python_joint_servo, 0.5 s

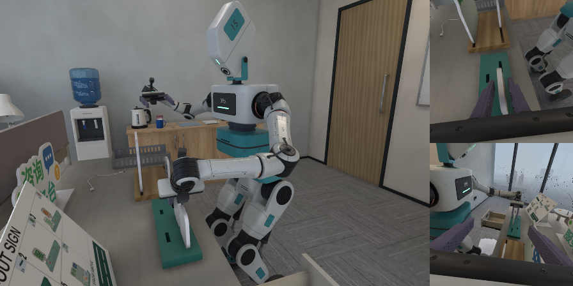R joints 14 70 17 92 -31 101 -59, 351 -323 1103, -1 97 -24, 100 0 -4, 128. L joints 48 48 -40 70 -72 95 -88, 485 250 822, -13 -74 -66, -98 18 0, 31. Torso joints 287. Base. Camera 729 978 1208, -46 -85 -24, -88 48 -2
right.servo_j([0.243, 1.230, 0.296, 1.608, -0.538, 1.762, -1.024])
right.gripper.move(0.128)
left.servo_j([0.841, 0.845, -0.695, 1.217, -1.251, 1.657, -1.531])
left.gripper.move(0.031)
torso.move(0.287)
base.move(0.000, 0.000, 0.000)

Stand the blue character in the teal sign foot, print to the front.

left.servo_j([0.880, 0.864, -0.680, 1.315, -1.223, 1.671, -1.413])
left.gripper.move(0.055)
